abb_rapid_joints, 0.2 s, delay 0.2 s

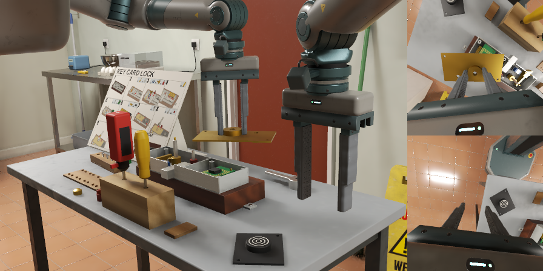R joints 87 74 -123 132 -117 64 -116, 376 -387 142, 0 1 -100, -1 100 1, 62. L joints 73 14 -92 97 -108 86 -54, 545 -23 165, 1 0 -100, -67 75 -1, 43. Torso joints 930. Base. Camera -209 -780 417, 64 73 -24, 74 -67 -5
T_ROB_R: MoveAbsJ [86.9,73.7,-122.9,131.9,-116.6,64.3,-116.0], vmax, fine, tool0;
T_ROB_R: g_MoveTo 61.6;
T_ROB_L: MoveAbsJ [72.6,13.9,-91.7,97.5,-108.2,86.1,-53.8], vmax, fine, tool0;
T_ROB_L: g_MoveTo 43.1;
Set_torso [929.9];
Set_base [0.0,0.0,0.0];

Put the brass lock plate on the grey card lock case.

T_ROB_L: MoveAbsJ [74.8,29.8,-94.5,111.7,-106.9,83.6,-80.4], vmax, fine, tool0;
T_ROB_L: g_MoveTo 34.1;
Set_base [-0.1,0.1,0.0];
